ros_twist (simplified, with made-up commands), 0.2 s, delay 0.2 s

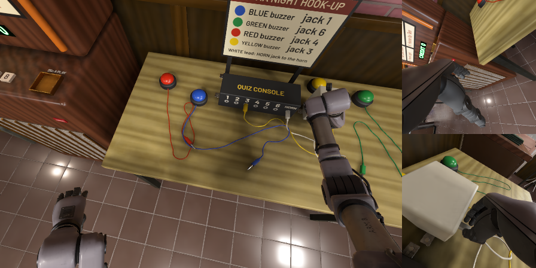R 478 -633 70, 24 8 -97, -39 -90 -17, 14, tips 13 32 124, 22 61 125, 5 61 126, -12 43 56, -28 40 51. L 330 377 131, 4 40 -92, -100 7 -2, 96, tips 15 12 123, 26 -105 124, 5 -106 125, -16 -106 122, -40 -102 103. Base. Camera 217 -14 819, 39 -9 -92, -24 -97 0

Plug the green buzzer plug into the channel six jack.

right_twist: {linear: {x: -0.058, y: 0.026, z: 0.028}, angular: {x: -0.08, y: 0.00, z: 1.34}}
right_gripper: {position: 0.035}
right_thumb: {thumb_x: 0.001, thumb_y: -0.024, thumb_z: 0.000}
right_index: {index_x: 0.001, index_y: 0.026, index_z: 0.000}
right_middle: {middle_x: 0.000, middle_y: 0.029, middle_z: 0.003}
right_ring: {ring_x: 0.000, ring_y: -0.011, ring_z: 0.023}
right_little: {little_x: 0.000, little_y: 0.000, little_z: 0.010}
left_twist: {linear: {x: 0.000, y: 0.000, z: 0.000}, angular: {x: 0.00, y: 0.00, z: 0.00}}
left_gripper: {position: 0.096}
left_thumb: {thumb_x: 0.000, thumb_y: 0.000, thumb_z: 0.000}
left_index: {index_x: 0.000, index_y: 0.000, index_z: 0.000}
left_middle: {middle_x: 0.000, middle_y: 0.000, middle_z: 0.000}
left_ring: {ring_x: 0.000, ring_y: 0.000, ring_z: 0.000}
left_little: {little_x: 0.000, little_y: 0.000, little_z: 0.000}
cmd_vel: {linear: {x: 0.000, y: 0.000}, angular: {z: 0.00}}
